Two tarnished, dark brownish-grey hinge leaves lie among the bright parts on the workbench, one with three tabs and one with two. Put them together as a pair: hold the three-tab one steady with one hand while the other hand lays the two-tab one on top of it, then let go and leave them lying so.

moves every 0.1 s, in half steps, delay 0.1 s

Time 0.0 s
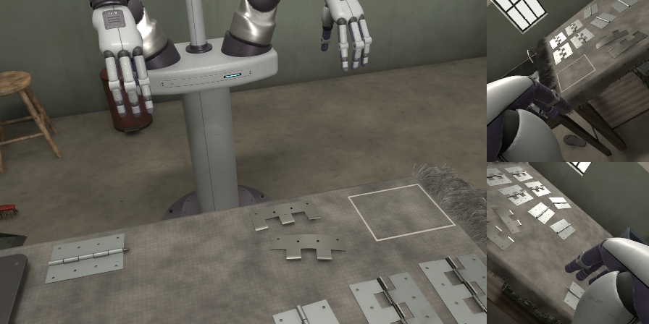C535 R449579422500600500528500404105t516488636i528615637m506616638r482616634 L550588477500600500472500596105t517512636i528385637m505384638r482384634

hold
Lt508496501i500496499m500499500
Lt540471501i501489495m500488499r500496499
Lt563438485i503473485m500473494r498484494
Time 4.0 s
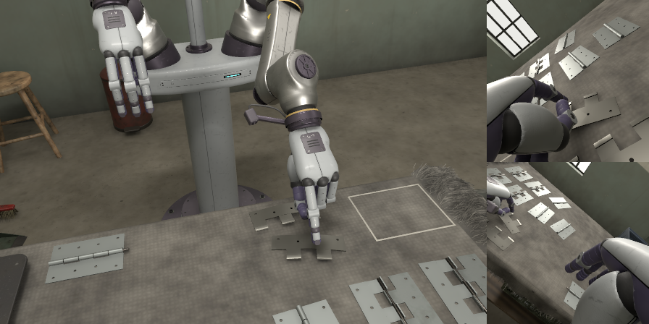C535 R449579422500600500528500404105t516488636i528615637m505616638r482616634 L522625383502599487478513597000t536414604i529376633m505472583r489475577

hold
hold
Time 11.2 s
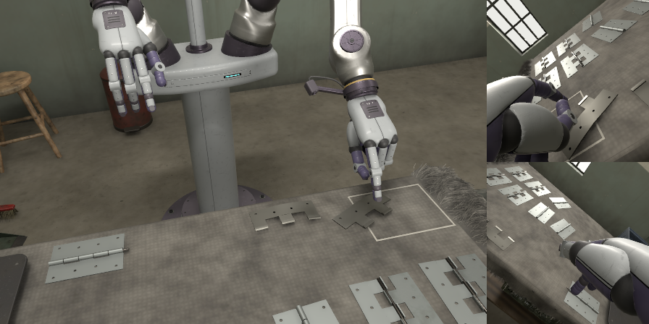C535 R449579422500600500528500404000t548595602i530632628m506546619r487559627 L552622405503599486478514597000t536414604i529376632m505472583r489475577

Rt488492502i499492504m500483472
Rt496497500m500497486
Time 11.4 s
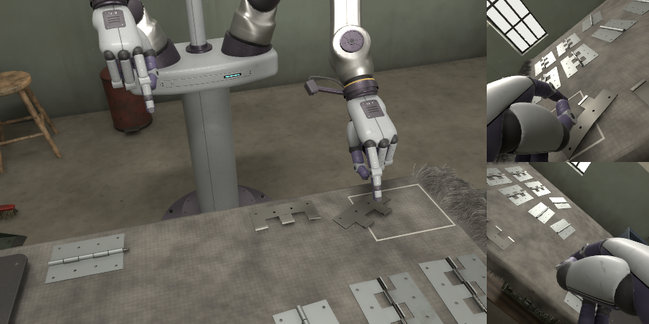C535 R449579422500600500528500404000t537588603i530627631m506529592r489525580 L552621405503599486478514597000t536414604i529376632m505472583r489475577

Rt499497502m500498490r500499494
Rt500498501 Lt500502502
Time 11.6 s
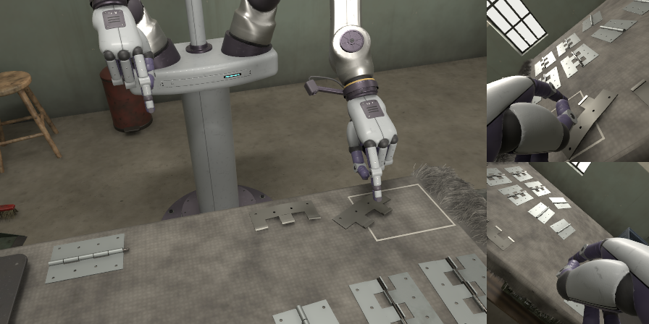C535 R449579422500600500528500404000t536587603i530625632m505529587r489524578 L552622405503599486478514597000t536414604i529376632m506472583r489475577

Rt500498500 Lt499518518i500502502m500499503
Lt494545532i499506504m500496507r500498503
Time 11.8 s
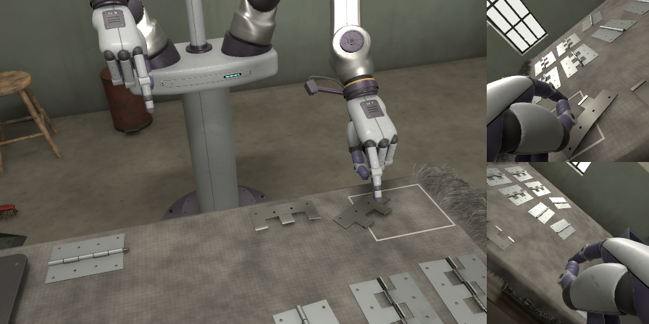C535 R449579422500600500528500404000t536586604i529625632m505528584r489524577 L552622405503599486478514597000t535422614i529377633m506472585r489475577

Lt488574532i499508504m500495511r500497507
Lt486573518i499508503r500497507
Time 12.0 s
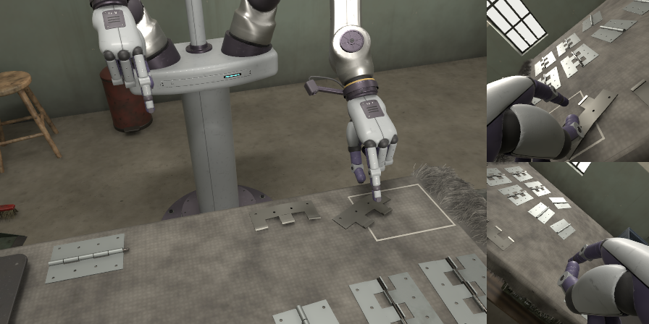C535 R449579422500600500528500404000t536586603i529625632m506528584r489524577 L552622405503599486478514597011t531453634i529381636m505469590r489474580

Lt487553503m500496508r500496507
Lt491532496m500496505r500497505
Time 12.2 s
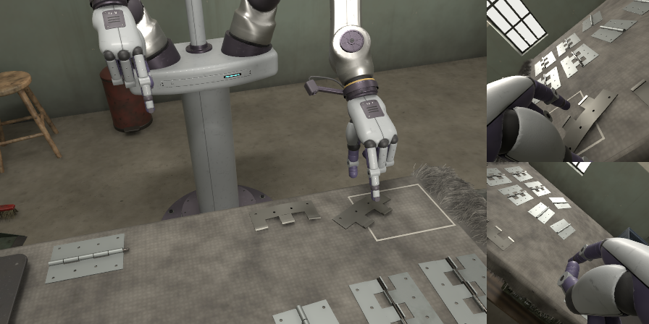C535 R449579422500600500528500404000t536585603i529625632m505528584r489524577 L552622405503599486478514597053t522496640i528386637m505467595r489472585

Lt495517496
Lm500498502r500499502
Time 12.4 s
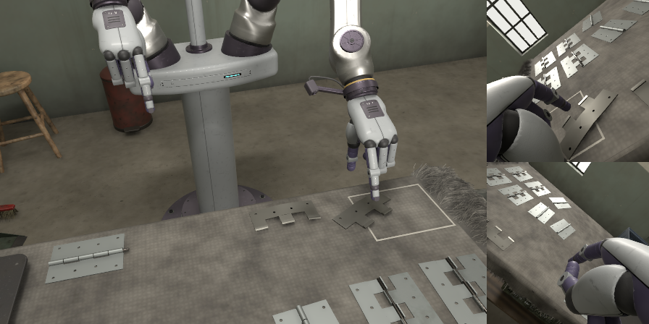C535 R449579422500600500528500404000t536585603i529625632m506528584r489524577 L552621405503599486478514597067t518509637i528386637m505464598r489470587

hold
hold
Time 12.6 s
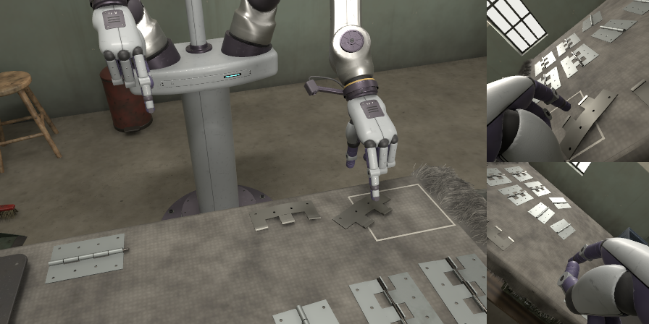C535 R449579422500600500528500404000t536585603i529625632m505528584r489524577 L552621405503599486478514597071t517512636i528386637m505464599r489470588

R505510482501496503500 L500500496500496500500t499494501i499509501
R510524463505490504500 L499500491502492501500t500488501i499514501
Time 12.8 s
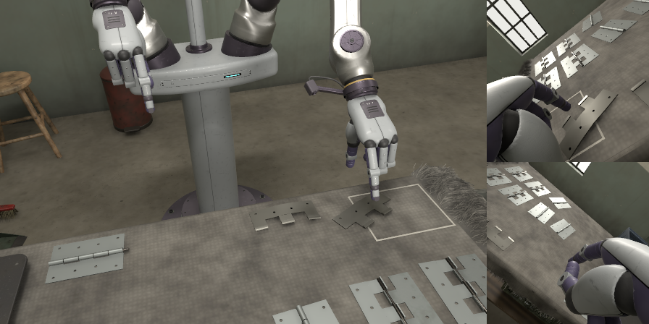C535 R449580420499600500530501404000t536585603i529625632m505528584r489524577 L552621405503599486477514596069t517512636i528388638m506464599r489470588

R517544444507484505500 L497502484502486501500t500485501i499514501
R527556435507478505500 L496500481502480501500t500488500i499512499
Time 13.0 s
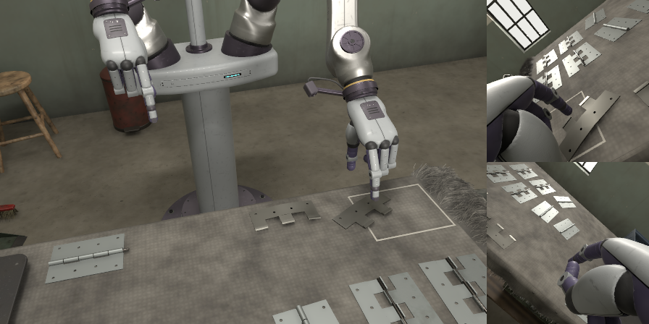C535 R451584415497600503535504406000t536585603i529625632m505528583r489524577 L552621403503599487473513595054t517502637i527399638m505464599r489470588

R536570434507472505500 L497504480502478501500t500490499i499511491
R543574442504470501500 L497504480502478501500t500490492i499511484
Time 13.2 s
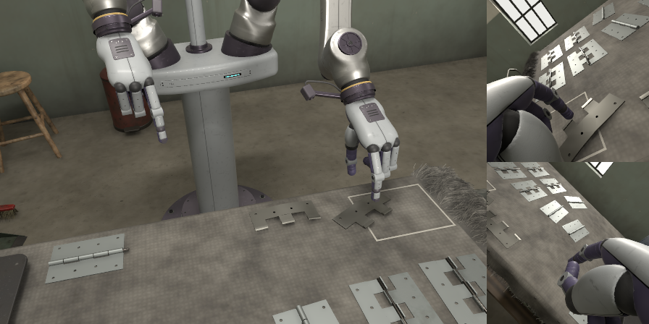C535 R454591408495600506544507410000t536585603i529625632m506528583r489524577 L552622401503599488465512593044t517495637i526406637m505464599r489470588

R550578448501468496500 L499506480502476501500t500487483i499512478
R552574458498468493500 L496506481504478501500t500488481i500508486
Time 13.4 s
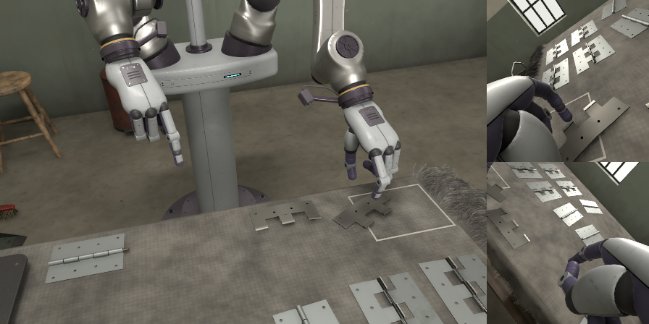C535 R461602401496600506557507418000t536585603i529625632m506528583r489524577 L552623399504599490455511588028t517484626i526415620m505464599r489470588

R557574462497468492500 L497508480504478501500t500497489i500504491
R560570467493468489500 L497508480502478501500t500497494i500502497
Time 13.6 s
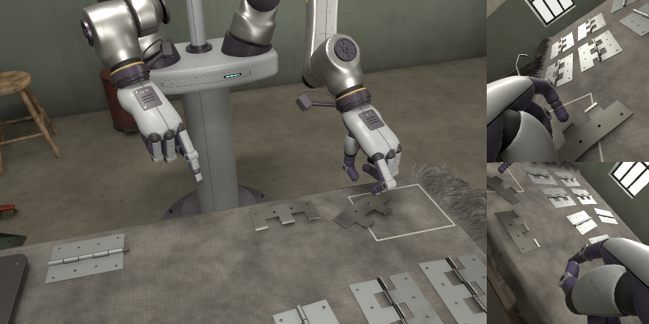C535 R468610397498600505566505425000t536585603i529625632m506528583r489524577 L551624397503600491448509585024t517481619i526417616m505464599r489470588

R563568470488468487500 L500510478502478501500t500500499i500501498
R560564476486470486500 L497512480503478499500t500494498i499505497m500501497r500501497
